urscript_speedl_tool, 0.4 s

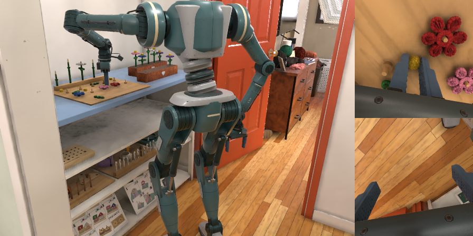R 354 781 1565, 0 100 1, -89 0 -45, 110. L -385 401 1588, 0 100 0, 18 0 -98, 17. Base. Camera 1283, 0 36 93, 100 -1 0

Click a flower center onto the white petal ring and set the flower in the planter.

speedl(in_tool([0.000, 0.000, 0.000, 0.00, 0.00, 0.00]), a=5) # right
rq_move(0) # right
speedl(in_tool([-0.006, -0.002, -0.060, 0.00, 0.00, -0.02]), a=5) # left
rq_move(255) # left
set_base([0.000, 0.000, 0.000])
